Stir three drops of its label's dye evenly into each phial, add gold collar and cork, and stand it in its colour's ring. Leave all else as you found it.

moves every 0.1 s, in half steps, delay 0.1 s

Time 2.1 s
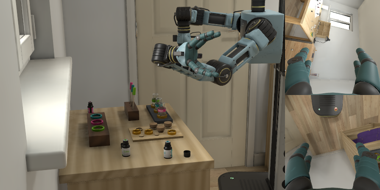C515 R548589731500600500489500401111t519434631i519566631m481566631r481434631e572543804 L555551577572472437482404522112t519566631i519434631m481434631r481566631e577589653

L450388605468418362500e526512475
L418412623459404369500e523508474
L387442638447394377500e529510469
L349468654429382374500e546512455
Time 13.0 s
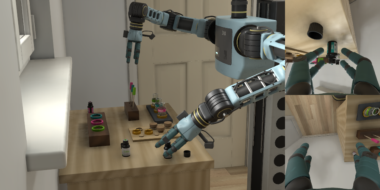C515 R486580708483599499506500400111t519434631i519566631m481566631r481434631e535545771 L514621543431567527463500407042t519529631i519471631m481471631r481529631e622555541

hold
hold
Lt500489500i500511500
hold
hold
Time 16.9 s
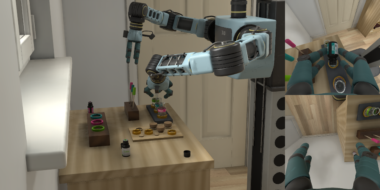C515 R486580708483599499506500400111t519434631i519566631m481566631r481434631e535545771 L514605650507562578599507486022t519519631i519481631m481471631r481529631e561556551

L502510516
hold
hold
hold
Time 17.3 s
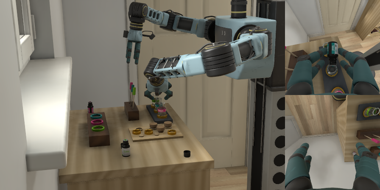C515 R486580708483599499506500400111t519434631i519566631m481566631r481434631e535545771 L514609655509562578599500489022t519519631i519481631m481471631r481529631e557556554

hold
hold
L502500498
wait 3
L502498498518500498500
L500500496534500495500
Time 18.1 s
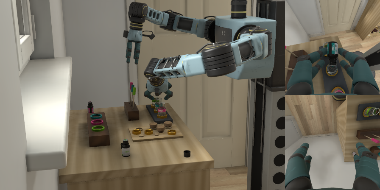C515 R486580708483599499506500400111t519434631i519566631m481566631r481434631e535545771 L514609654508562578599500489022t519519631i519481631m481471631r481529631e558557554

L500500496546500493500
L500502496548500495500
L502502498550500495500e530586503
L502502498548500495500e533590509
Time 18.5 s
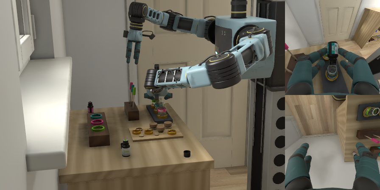C515 R486580708483599499506500400111t519434631i519566631m481566631r481434631e535545771 L514608654510543590599500489022t519519631i519481631m481471631r481529631e561566553

L502502498534500497500
hold
hold
L502498502
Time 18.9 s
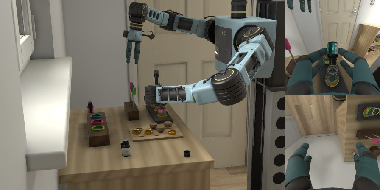C515 R486580708483599499506500400111t519434631i519566631m481566631r481434631e535545771 L514608654511523597599500488022t519519631i519481631m481471631r481529631e566578554

hold
hold
hold
hold
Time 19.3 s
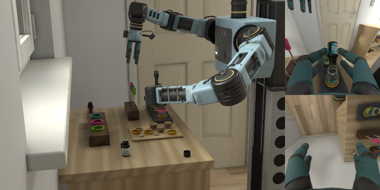C515 R486580708483599499506500400111t519434631i519566631m481566631r481434631e535545771 L514608654511522597599500488022t519519631i519481631m481471631r481529631e566578554

hold
hold
hold
hold
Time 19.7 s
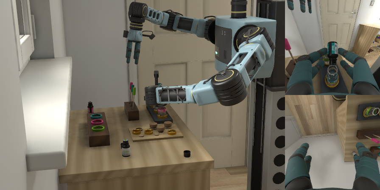C515 R486580708483599499506500400111t519434631i519566631m481566631r481434631e535545771 L514608654511522597599500488022t519519631i519481631m481471631r481529631e566578554

hold
hold
hold
hold
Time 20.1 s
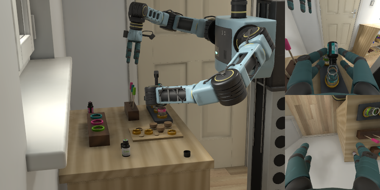C515 R486580708483599499506500400111t519434631i519566631m481566631r481434631e535545771 L514608654511522597599500488022t519519631i519481631m481471631r481529631e566578554

hold
hold
hold
hold
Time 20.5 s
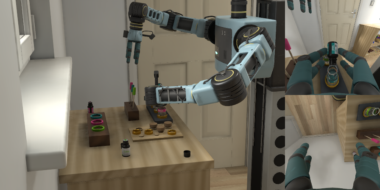C515 R486580708483599499506500400111t519434631i519566631m481566631r481434631e535545771 L514608654511522597599500488022t519519631i519481631m481471631r481529631e566578554

hold
L502498500498500500500
L502498500484500502500e498494498
L502498500468500503500
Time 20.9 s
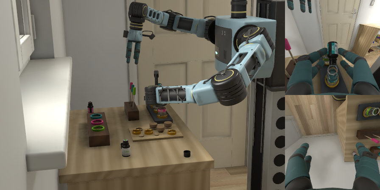C515 R486580708483599499506500400111t519434631i519566631m481566631r481434631e535545771 L514608654511523597599500488022t519519631i519481631m481471631r481529631e566578554

L502496500456500506500
L502496500452500507500
L502496500452500507500
L502496502454498505500
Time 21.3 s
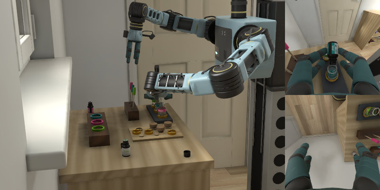C515 R486580708483599499506500400111t519434631i519566631m481566631r481434631e535545771 L514608654510549586599500488022t519519631i519481631m481471631r481529631e562569553

L502498500466498503500
L502498500
hold
hold
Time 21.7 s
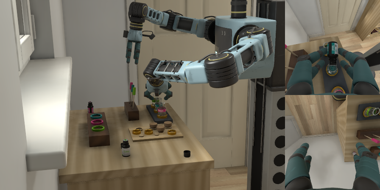C515 R486580708483599499506500400111t519434631i519566631m481566631r481434631e535545771 L514609654509561578599500489022t519519631i519481631m481471631r481529631e559564554

hold
L502488484501504508500
L502476464502506516500
L503460429501508532500
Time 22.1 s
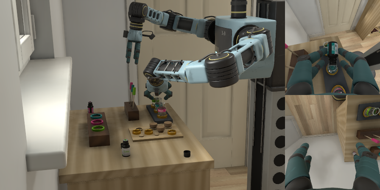C515 R486580708483599499506500400111t519434631i519566631m481566631r481434631e535545771 L514608653508562578599502488022t519519631i519481631m481471631r481529631e560564553

L504450401501512548500
L504452379498516562500
L505460371495520571500
L505474371489522575500
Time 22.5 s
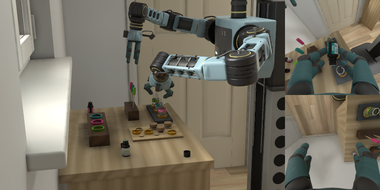C515 R486580708483599499506500400111t519434631i519566631m481566631r481434631e535545771 L514600636495562578593530481022t519519631i519481631m481471631r481529631e573561545

L504486375483524576500
L504494381479524576500
L503498385473524575500
L503500389469524573500
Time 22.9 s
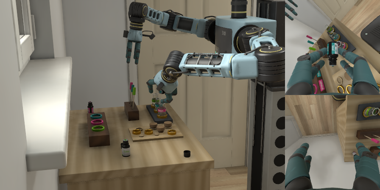C515 R486580708483599499506500400111t519434631i519566631m481566631r481434631e535545771 L514597612475563573563568463022t519519631i519481631m481471631r481529631e597556538

L503500391465524570500
L503502393461524568500
L503506393456524565500
L504512395452524563500
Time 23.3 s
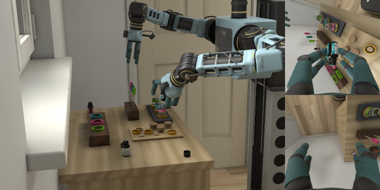C515 R486580708483599499506500400111t519434631i519566631m481566631r481434631e535545771 L514598595460564565531577443022t519519631i519481631m481471631r481529631e607553538

L503516393450524559500e555488509
L503524393445524556500
L503530391441526552500
L505542387438526548500
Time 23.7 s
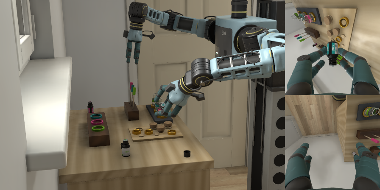C515 R486580708483599499506500400111t519434631i519566631m481566631r481434631e535545771 L514602574444565551492557418022t519519631i519481631m481471631r481529631e619550540

L504548383436526545500
L504554379438524538500
L502554381441522532500
L502556403450516523500
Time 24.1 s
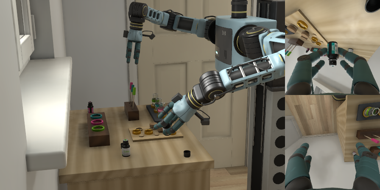C515 R486580708483599499506500400111t519434631i519566631m481566631r481434631e535545771 L514611553434566536469520407022t519519631i519481631m481471631r481529631e622550541

L501556432463512516500
L502550464477506508500
L501540486486504503500
L502526496
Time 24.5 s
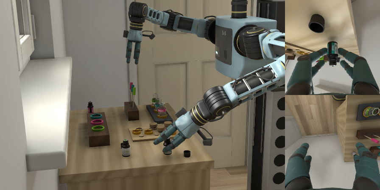C515 R486580708483599499506500400111t519434631i519566631m481566631r481434631e535545771 L514619544431566529463502407022t519519631i519481631m481471631r481529631e621551541

hold
hold
hold
hold
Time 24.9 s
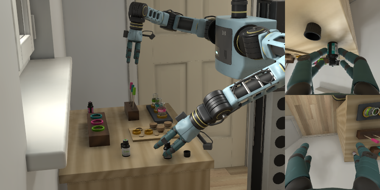C515 R486580708483599499506500400111t519434631i519566631m481566631r481434631e535545771 L514621543431567528463500407022t518519631i519481631m481471631r481529631e620552540

Lt500499500i500501500
Lt501500500i500500501
Lt500502500i500498500m500498500r500502500
L502498502t500504500i500496500m500495500r500505500
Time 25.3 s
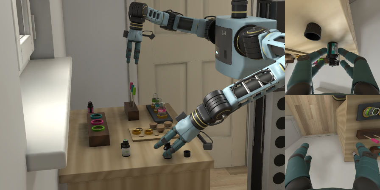C515 R486580708483599499506500400111t519434631i519566631m481566631r481434631e535545771 L514621543431567528463500407025t519520632i519480632m481471631r481529631e620552540

Lt500510500i500491499m500494500r500506500
L504494502m500499500r500501500
L514482497t500505500i500494500m500503500r500497500
L523466494500496502500
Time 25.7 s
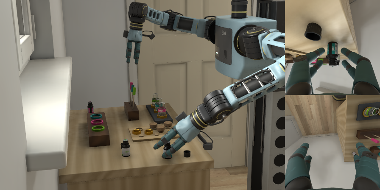C515 R486580708483599499506500400111t519434631i519566631m481566631r481434631e535545771 L514621543431567528463500407041t519529632i519473631m481467631r481533631e620552540

L533444489500482500500
L533434491500468500500
L508444501500456500500
L479464514500452500500e494458503
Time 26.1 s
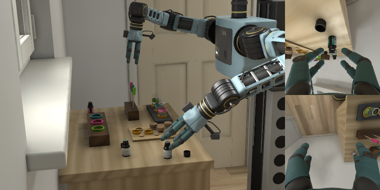C515 R486580708483599499506500400111t519434631i519566631m481566631r481434631e535545771 L519611541428567516478500402042t519529632i519471631m481470631r481530631e629546544

L454484527500452500500e467480489
L447494529502452502500e460508484
L446496527500452502500
L440496528500444502500
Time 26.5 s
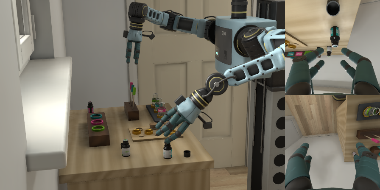C515 R486580708483599499506500400111t519434631i519566631m481566631r481434631e535546771 L511610545427568497505501400042t519529632i519471631m481471631r481529631e623545542

L427496531498432502500
L415494535498424504500
L411494537498426504500e342564492
L421494534498438504500
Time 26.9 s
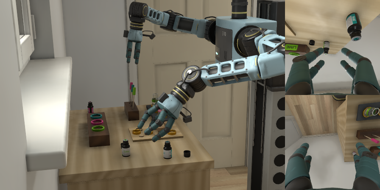C515 R486580708483599499506500400111t519434631i519566631m481566631r481434631e535546771 L499610549432568472539500408042t519529632i519471631m481471631r481529631e609553538

L437496530498454502500
L460498522498472500500
L479500512
L494500505
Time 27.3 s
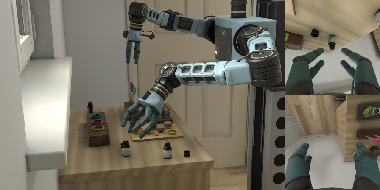C515 R486580708483599499506500400111t519434631i519566631m481566631r481434631e535545771 L489610554442567454562500421042t519529632i519471631m481471631r481529631e586562540

hold
hold
hold
hold
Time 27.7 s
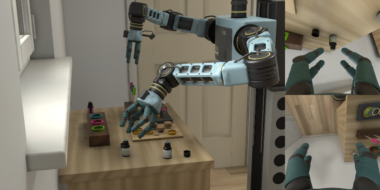C515 R486580708483599499506500400111t519434631i519566631m481566631r481434631e535545771 L489610554442567454562500421042t519529632i519471631m481471631r481529631e586562540

hold
L502500502
hold
hold
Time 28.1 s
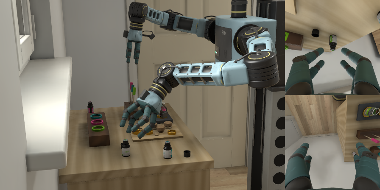C515 R486580708483599499506500400111t519434631i519566631m481566631r481434631e535545771 L489610554442567454562500421042t519529632i519471631m481471631r481529631e586562540

hold
L493512493
L484528483
L476542476
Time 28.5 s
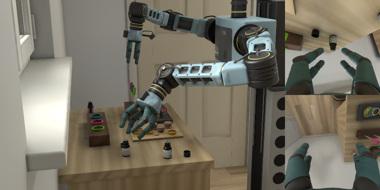C515 R486580708483599499506500400111t519434631i519566631m481566631r481434631e535545771 L488611553442567454562500421042t519529632i519471631m481471631r481529631e586562540

L471546475
L474544477
L478536482
L487522489
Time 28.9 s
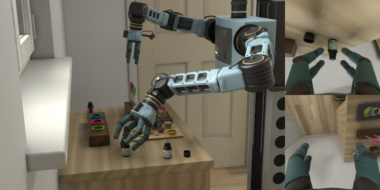C515 R486580708483599499506500400111t519434631i519566631m481566631r481434631e535545771 L482620549442567454562500421042t519529632i519471631m481471631r481529631e582565542

hold
hold
hold
Lt500491500i500508500
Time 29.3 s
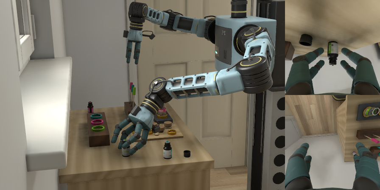C515 R486580708483599499506500400111t519434631i519566631m481566631r481434631e535545771 L481621548442567454562500421042t519529632i519471631m481471631r481529631e581566542

Lt500489500i500511500
hold
hold
L502498500
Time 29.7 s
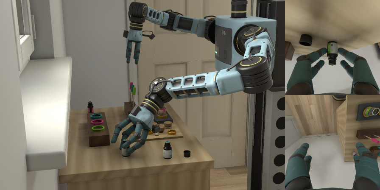C515 R486580708483599499506500400111t519434631i519566631m481566631r481434631e535545771 L482621548442567454562500421024t519520632i519480631m481471631r481529631e581566542

Lt500497499i500505499
Lt500496498i500506499
Lt500495497i500508498
Lt500494497i500509498
